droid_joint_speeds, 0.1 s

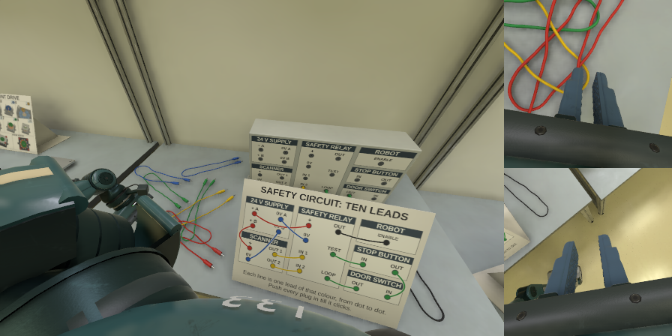R joints 122 100 -88 128 94 -98 28, 336 -416 368, 42 -1 -91, 0 -100 1, 25. L joints 118 136 -129 102 96 -78 -95, 174 502 59, 22 -43 -87, -90 -43 -1, 13. Torso joints 498. Base. Head 37 40. Camera 97 51 586, 61 46 -64, 61 -80 0

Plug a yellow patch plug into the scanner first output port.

[-0.01, 0.00, -0.01, 0.00, -0.01, 0.01, 0.00, 0.78, -0.12, -0.18, -0.41, -0.14, 0.12, 0.49, -0.16, 0.89, 0.003, 0.000, 0.000, 0.00, 0.00, 0.00]
